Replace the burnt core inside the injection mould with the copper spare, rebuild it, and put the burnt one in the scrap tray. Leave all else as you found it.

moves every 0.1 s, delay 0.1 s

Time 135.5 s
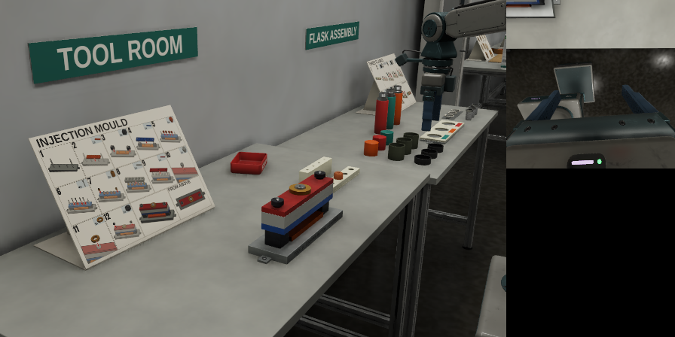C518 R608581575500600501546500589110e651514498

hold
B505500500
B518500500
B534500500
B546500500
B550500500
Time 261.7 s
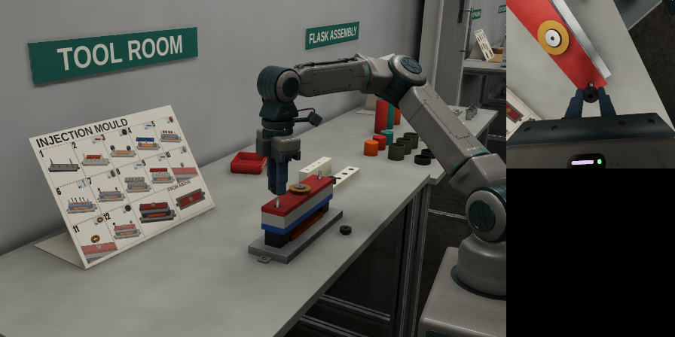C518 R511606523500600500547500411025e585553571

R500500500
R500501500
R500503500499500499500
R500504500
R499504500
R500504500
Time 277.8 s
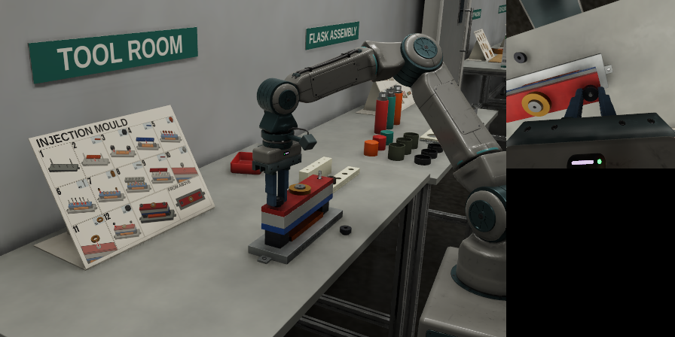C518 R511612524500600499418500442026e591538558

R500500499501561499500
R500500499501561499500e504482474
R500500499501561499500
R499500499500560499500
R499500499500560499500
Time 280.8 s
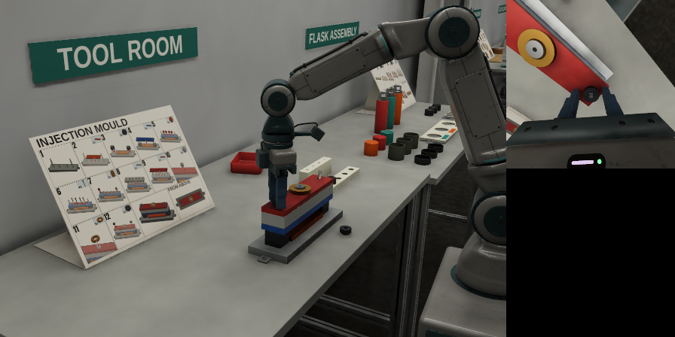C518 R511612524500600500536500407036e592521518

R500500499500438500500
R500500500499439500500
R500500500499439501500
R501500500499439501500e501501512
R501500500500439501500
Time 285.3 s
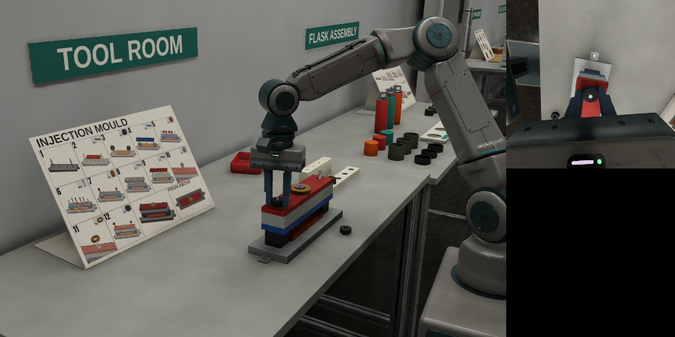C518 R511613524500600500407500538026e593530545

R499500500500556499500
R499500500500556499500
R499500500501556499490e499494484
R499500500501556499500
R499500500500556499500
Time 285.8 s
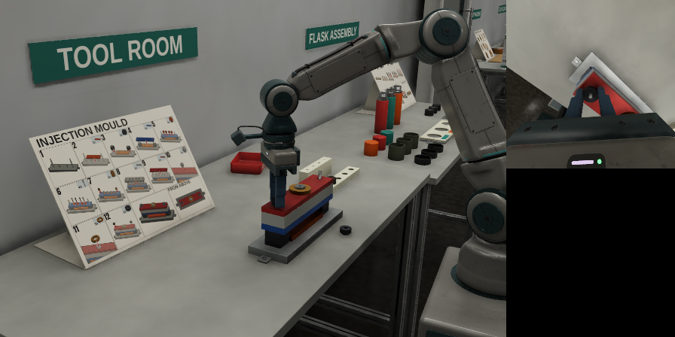C518 R511613524500600500483500599025e593525535

R499500500500556499500
R499500500500556499500
R499500500500556499500
R499501500500556499500e499499491
R499501500500556499500
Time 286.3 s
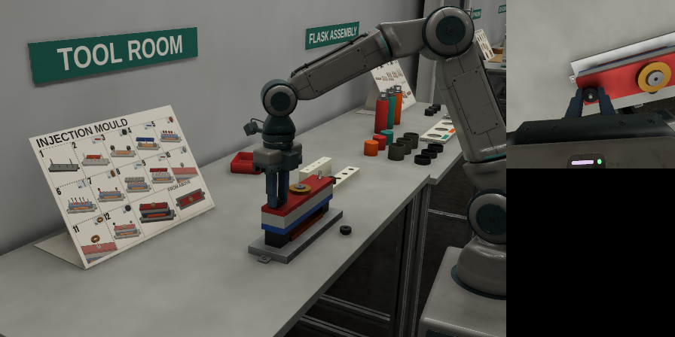C518 R511613524500600499575501566025e593523527

R499501500501556499500
R499501500501554499500
R499501500500542499500
R499501500500529499500
R499501500500523499500
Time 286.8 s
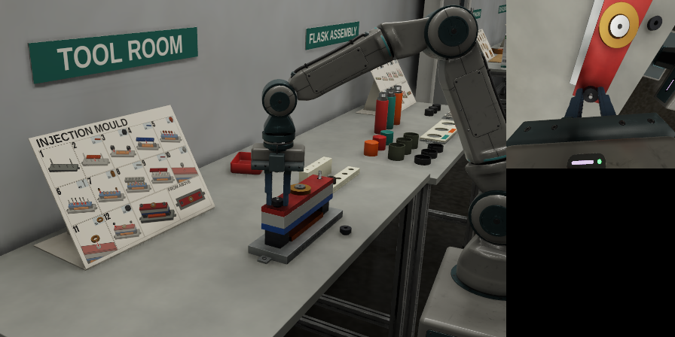C518 R511613524499600500599501484025e593522522

R499500500500522499500
R499500500500521499500
R499500500500521499500
R499501500500521499500e498501501
R499501500500521499500
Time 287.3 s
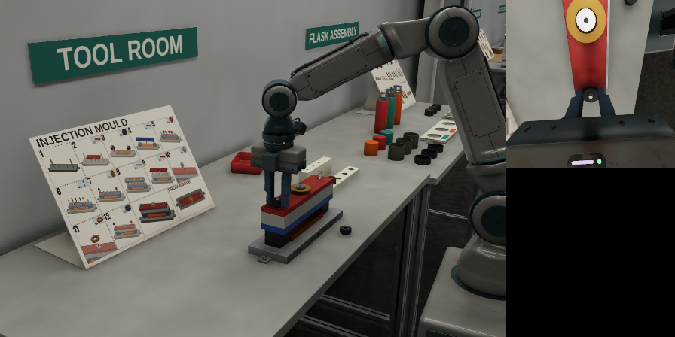C518 R511613524499600500585500447025e593522520

R499501500500521499500
R499501500500521499500
R499501500500521499500
R499501500500521499500
R499501500500522499500
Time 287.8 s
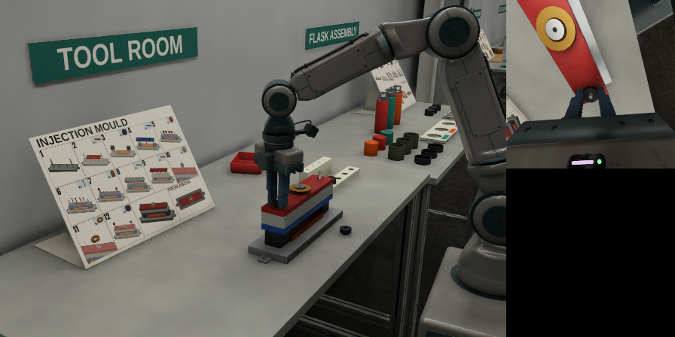C518 R511613524499600500558500419025e593521520

R499501500500522499500
R499501500500521499500
R499501500500519499500
R499501500500512499500
hold
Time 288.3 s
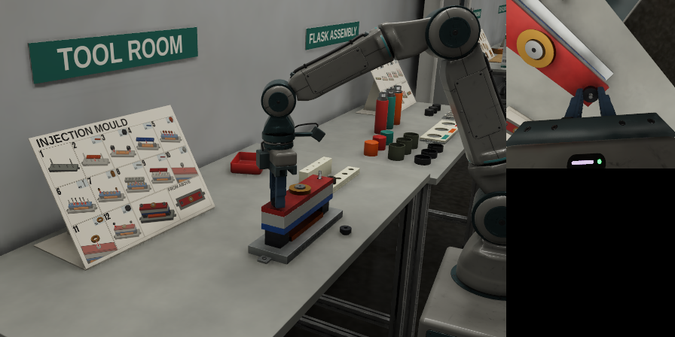C518 R511613524500600500525500403025e592521518

hold
R500500500500500500500
hold
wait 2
R499500500500478500515
R499501500500456500511
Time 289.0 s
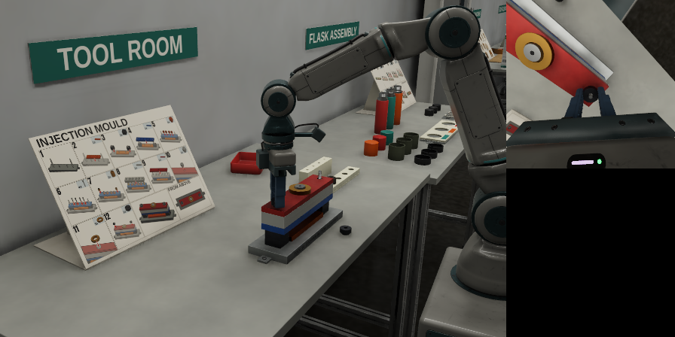C518 R511613524500600500525500403025e592521518

R499501500499446500500
R501500500499445500500
R501499500499445501500
R501500500500446501500
R500500500500446501500
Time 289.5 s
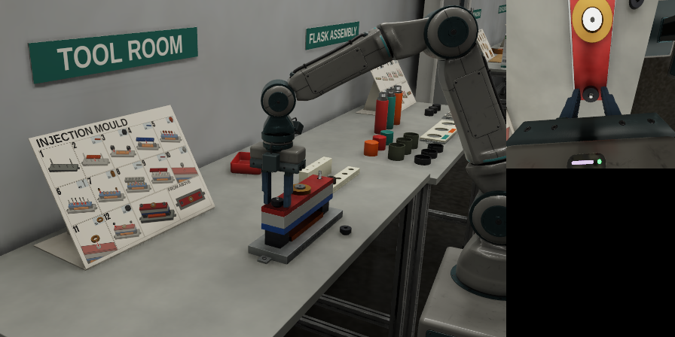C518 R511613524500600499594500466036e592522521

R500500500500446500500e500502511
R500500500500446500500
R500500501499446500500
R500500500499446500500
R500500501500449501500
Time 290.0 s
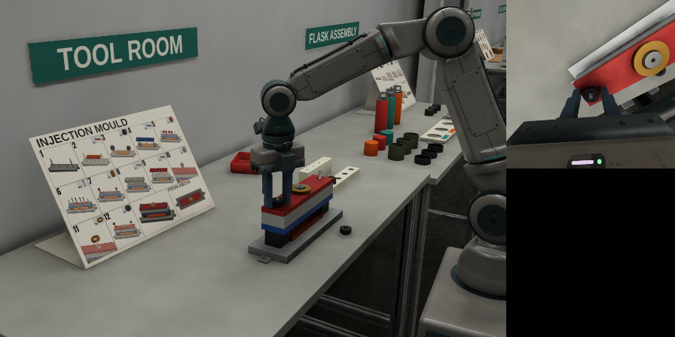C518 R511613524500600500581500559036e593523525

R500500500500467501500
hold
hold
hold
R500500500500503500481
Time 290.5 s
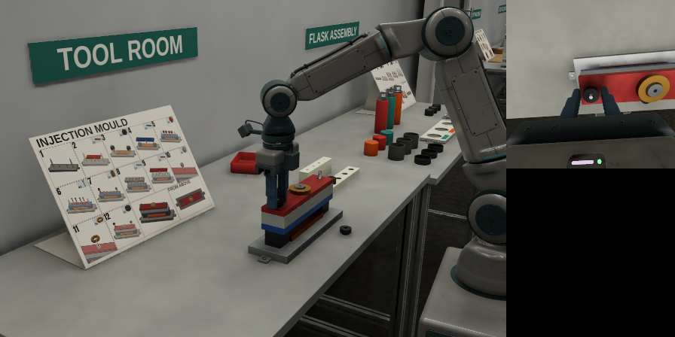C518 R511613524500600500552500585036e593523527

R500500500500507500500
R500500500500513500500
R500500500500519500500
R500500500500521500500
R500500500500522499500
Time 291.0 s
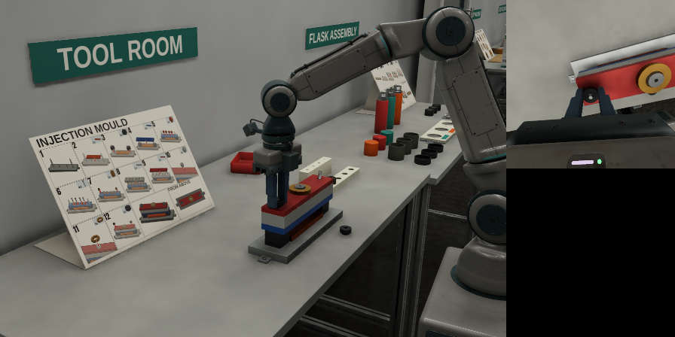C518 R511613524500600500570500572025e593523526

R500500500500522499500
R500500500500522500500
R500500500500521500500
R500500500500521499500
R500500500500521499500e499500500
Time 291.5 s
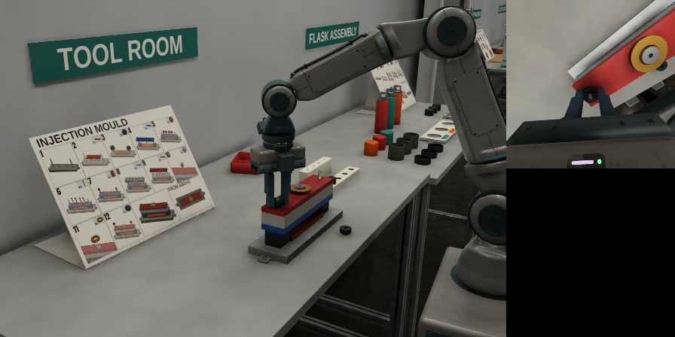C518 R511613524500600499592501540025e593522524

R500500500500522499500
R500500500501522499500
R500500500501521499500
R500500500500521499500
R500500500500521500500
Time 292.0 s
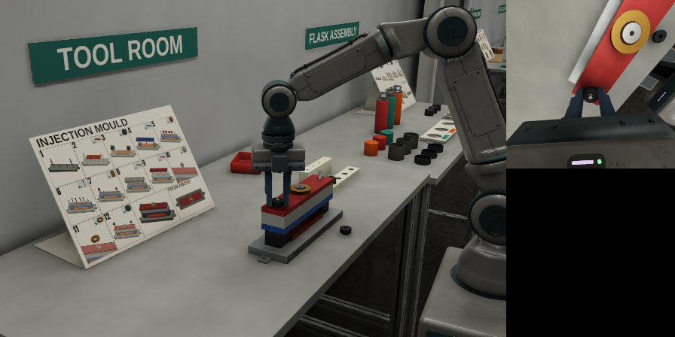C518 R511613524500600500600500502025e593522523

R499500500500522499500
R499500500500522499500
R499500500500521500500
R499500500500521500500
R499500500500521499500
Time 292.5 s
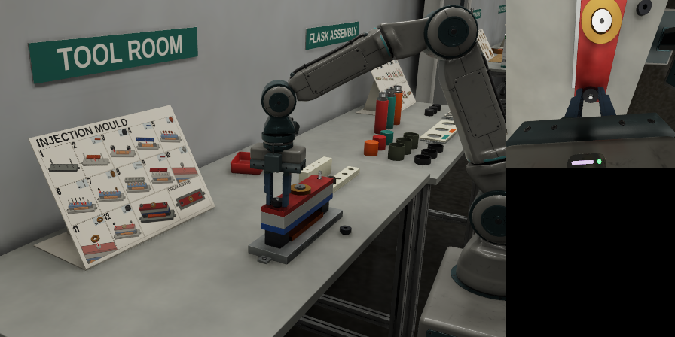C518 R511613524500600500592500460025e592522521

R499500500500522499500
R499500500500522499500
R499500500500521500500
R499500500500521500500
R499500500500521500500
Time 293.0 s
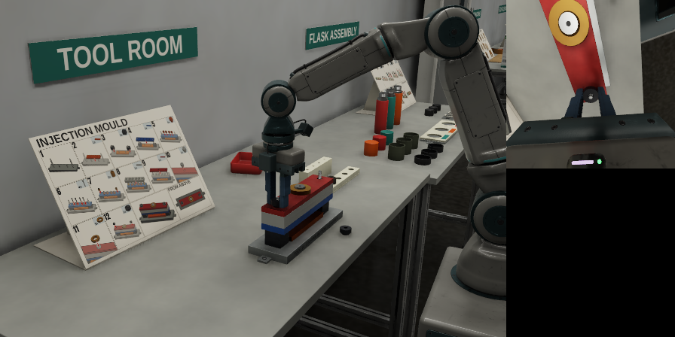C518 R511613524500600500572500431025e592521519

R499500500500516500500
R499500500500511499500
R499500500500508499500
R499500500500507500500
R500500500500498500500
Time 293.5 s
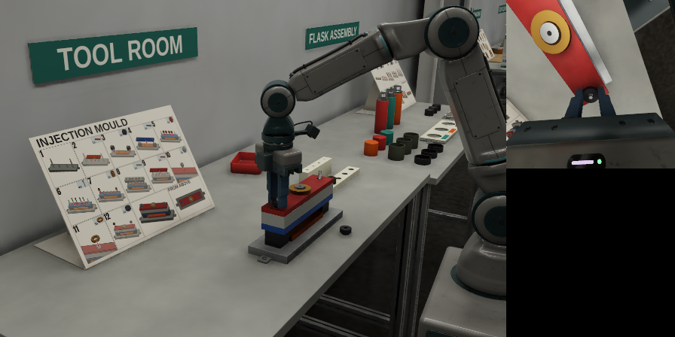C518 R511613524500600500554500416025e592521518

hold
hold
hold
hold
R500500500500499500514
R500499500500499500511
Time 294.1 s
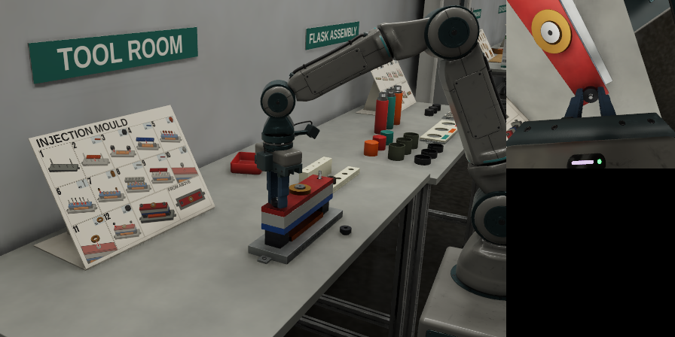C518 R511613524500600500556500417026e592521518

hold
hold
R500496500
R500486500
R503477500500496500500
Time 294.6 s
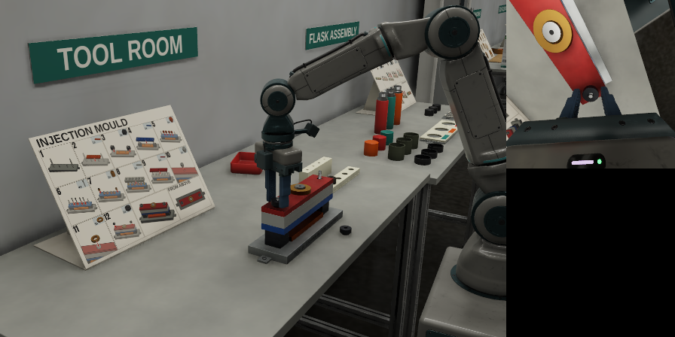C518 R511612524500600500557500418036e592521518

R510474501500484500500
R521481503500472500500
R534496505499463500500
R542511508499458501500
R544520512500456501500
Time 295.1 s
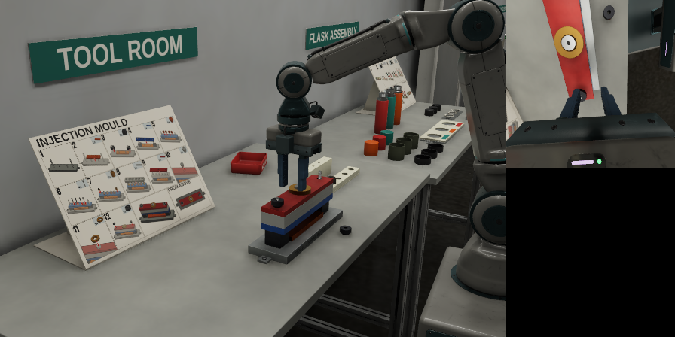C518 R524605525500600499590500456036e606517514

R542523517500455500500
R540524521500454500500
R538524525500454500500
R535524528500454500500
R531527529500455500500
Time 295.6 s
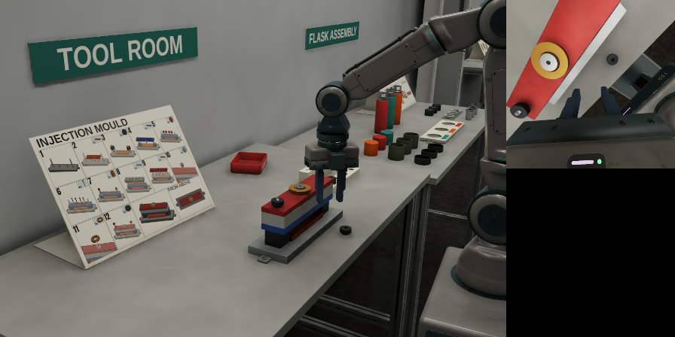C518 R543616535499600500596501528036e615515511

R526531528500456500500
R520532523500460500500
R511528514500468500500
R504521507501478500500
R501510502
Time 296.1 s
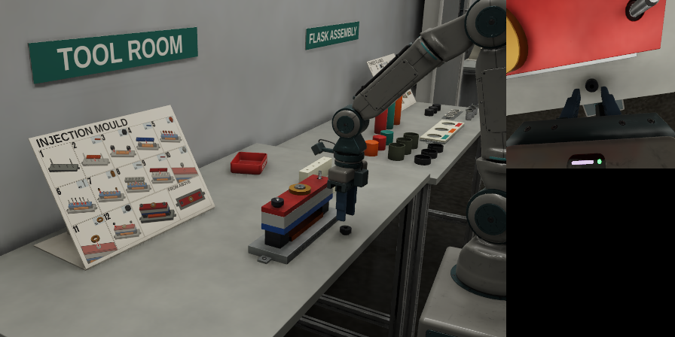C518 R553633547500600500554500584036e612516516

R500502500500497500500
hold
R500500500
R500502500
R501508499
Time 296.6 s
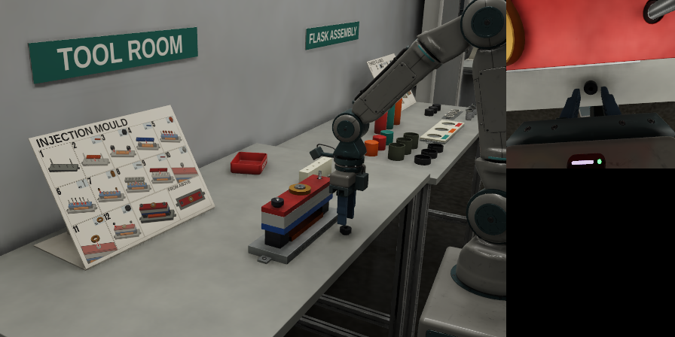C518 R553633547500600500552500585036e611516517

R501514499500501500500
R501518499
R500516500
R500509500
hold
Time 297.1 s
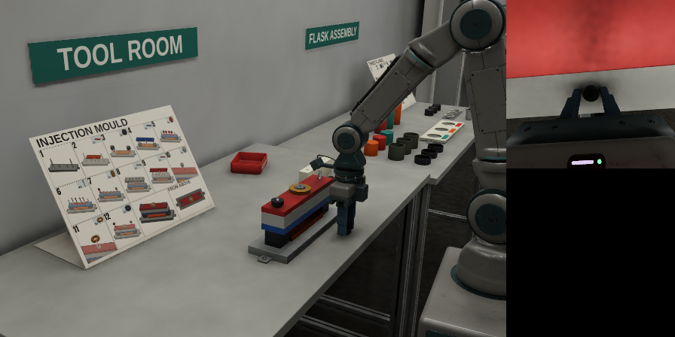C518 R554641546500600500553500585036e607517521

hold
hold
R500500500500500500486
hold
hold
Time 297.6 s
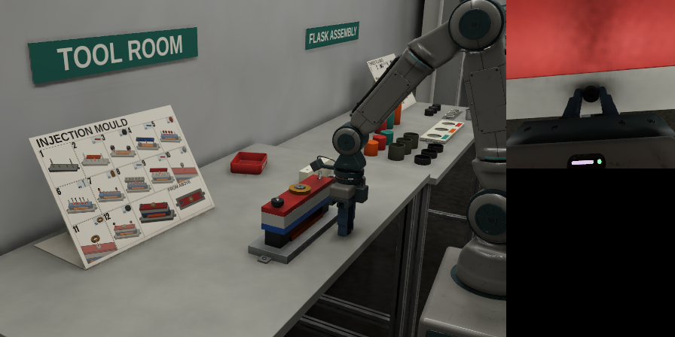C518 R554641546500600500553500585025e607517521

hold
R500499501
R500496501
R500488501501500500500
R499473501501499500500
R498461503500491500500
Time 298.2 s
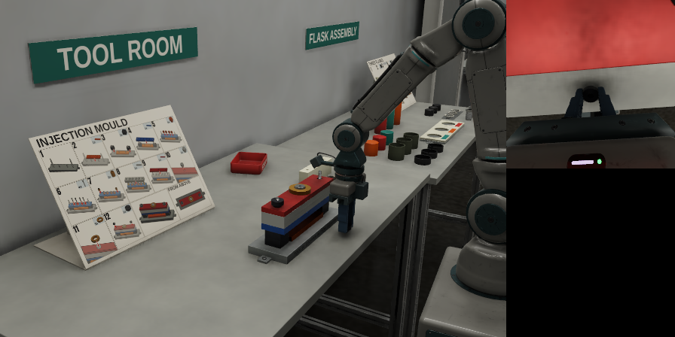C518 R554637547500600500553500585025e608517519

R497457506500472500500
R495461508500456500500
R494468509500448500500
R493474510499445500500
R493477512500444500500
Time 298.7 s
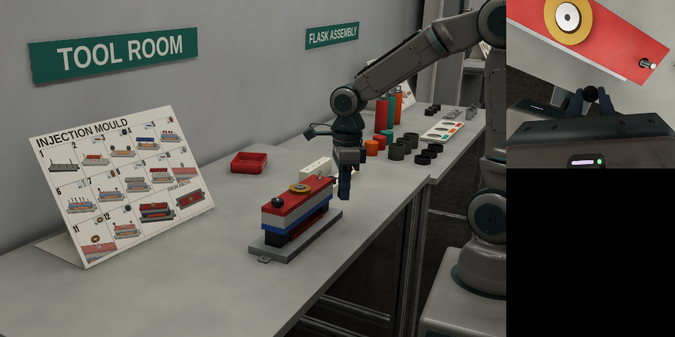C518 R552618550499600500491500600025e617515512

R492479513500444500500
R491480515500444500500
R489481516500444500500
R488483518500444501500
R489484518500444501500
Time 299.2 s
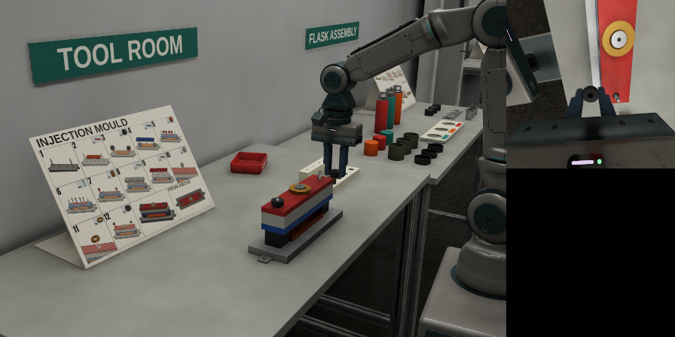C518 R547607557500600500410500545025e616515514

R488486520500444500500
R488490520500444500500
R488499519500446500500
R491507515500451501500
R494511508500462501500
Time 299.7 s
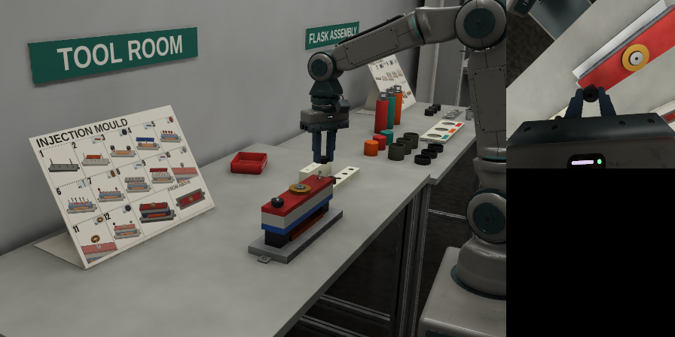C518 R541602568500600500414500450025e610517520

R498511503500475501500
R500506501500488500500
hold
hold
hold
R500501500
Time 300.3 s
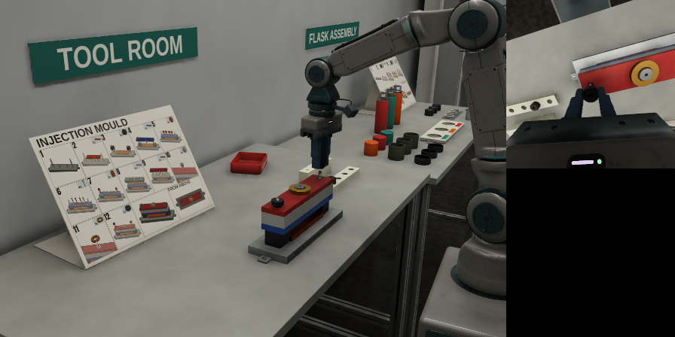C518 R540606569500600500433500426025e608518524

R500503500
R500505499
R500505499
R500504500
R500504500
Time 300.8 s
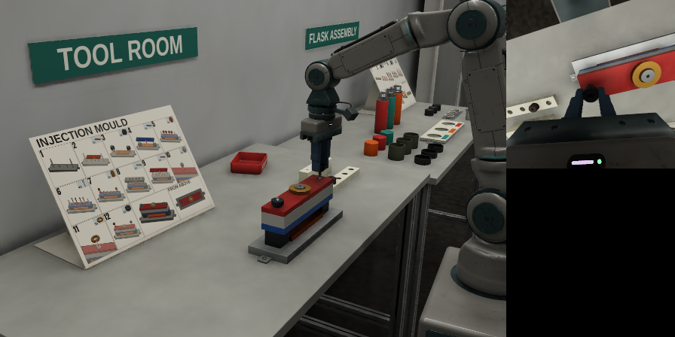C518 R540608569500600500433500426025e608518524

R500505500
R500505500
R500505500
R500504500
R500504500
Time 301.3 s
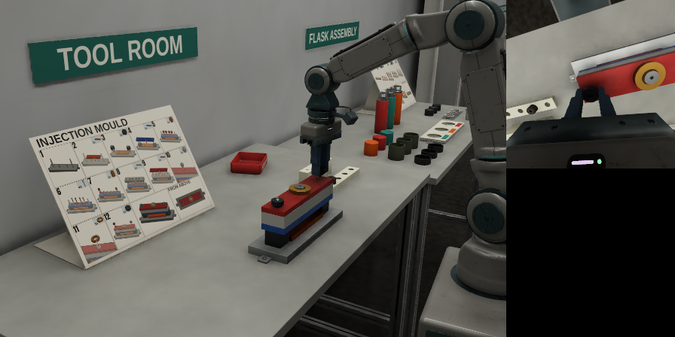C518 R540611569500600500433500426025e607518525

R500504500
R500504500
hold
hold
R500502499500524500500
R500502499500548500500
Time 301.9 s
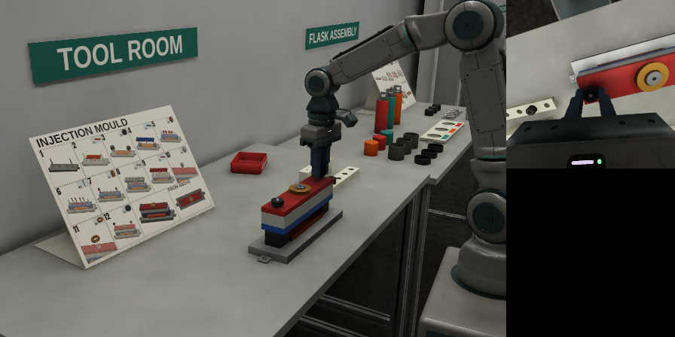C518 R540612569500600500431500427025e607518525

R500502499500559500500
R500502499500560500500
R500502499500561500500
R499502500500561500500
R499502500500561499500
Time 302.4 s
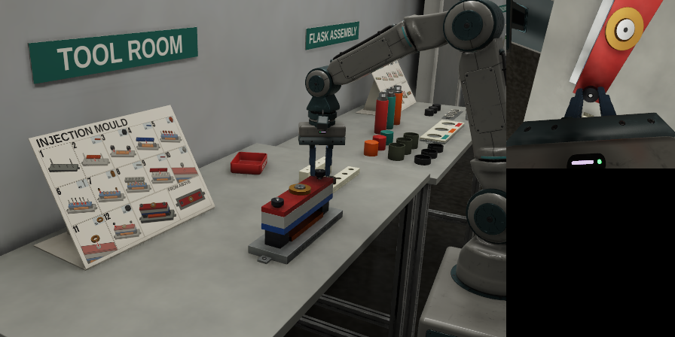C518 R540612569500600500401500513025e606518524

R499502500500561499500
R499502500500560500500
R499502500500560500500
R499502500500561500500
R499502500500561500500
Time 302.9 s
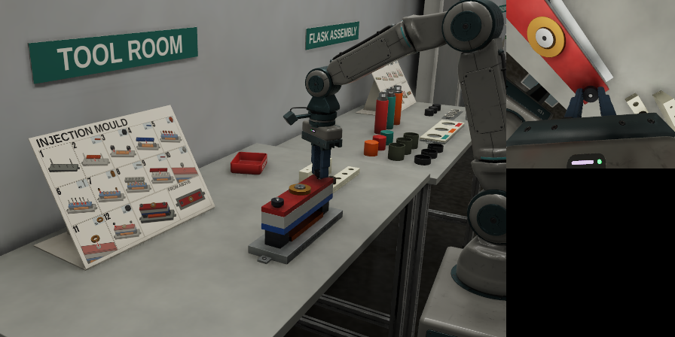C518 R540612569500600500465500594025e605518522

R499502500500560500500
R499502500500560500500
R499502500500561499500
R499502500500561499500
R499502500500561500500
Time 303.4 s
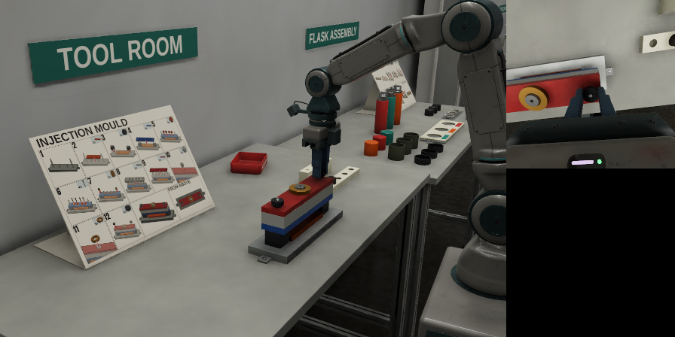C518 R540612569500600500566500575026e604518521

R499502501500560500500
R500502501500560500500
R500502501501561500500
R500501500501561500500
R500501500500561500500
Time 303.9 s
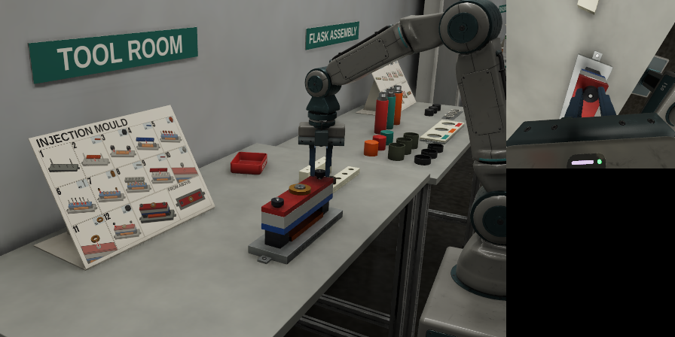C518 R540612569500600500597500477026e603518519

R500501500500561500500
R500501500500560499500e499500501
R500501500500560499500
R500501500500560500500
R500501500500560500500
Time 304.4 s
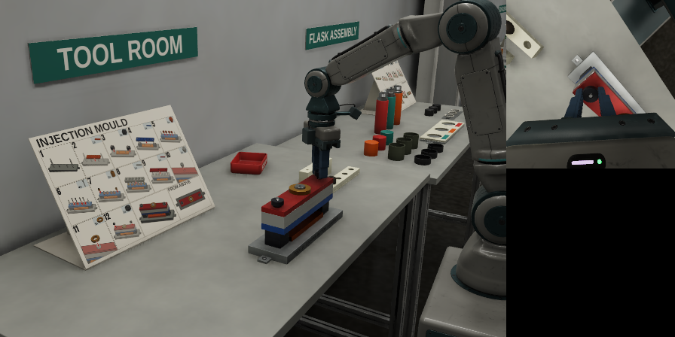C518 R540612569500600500525500403025e602518519

R500501500500556500500
R500501500500536500500
hold
hold
hold
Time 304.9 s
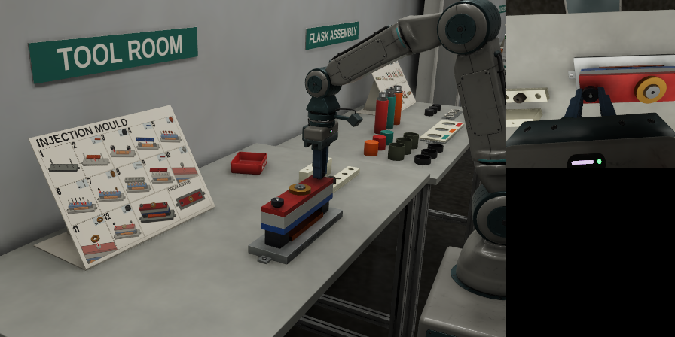C518 R540612569499600500452500412025e602518518

R500501500500476500514
R500501500500452500511
R500501500500441500500
R500500500500440500500
R500500500500440500500
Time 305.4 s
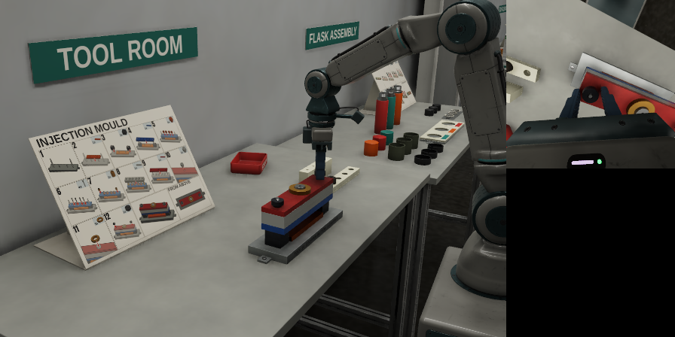C518 R540612569500600500515500401036e602518519

R500499501500440500500
R500499501500440500500
R500500500499440500500
R500500500499440500500
R500500500499440500500
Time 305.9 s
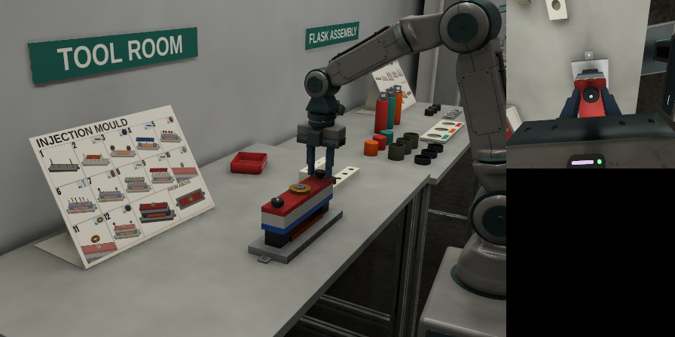C518 R540612569500600501590500457036e603518520

R500500500500441501500
R500500500500441501500
R500500500500440500500
R500500500500440500500
R500500500500440500500
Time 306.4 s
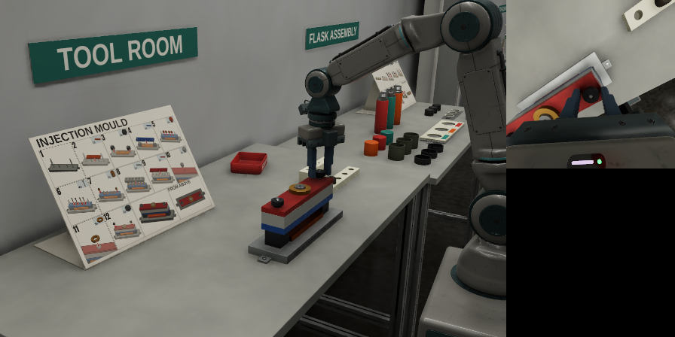C518 R540612569500600500581500559036e604518521

R500500500500440500500
R500500500500440500500
R500500500500441500500
R500499500500441500500
R500500500500440500500
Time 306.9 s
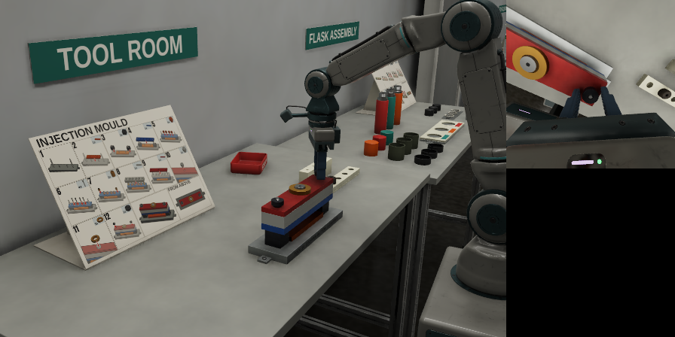C518 R540612569500600501486499599036e605518523

R500500500499440500500
R500500500499440500500
R500500500500440501500
R500500500500440501500
R500500500500441501500
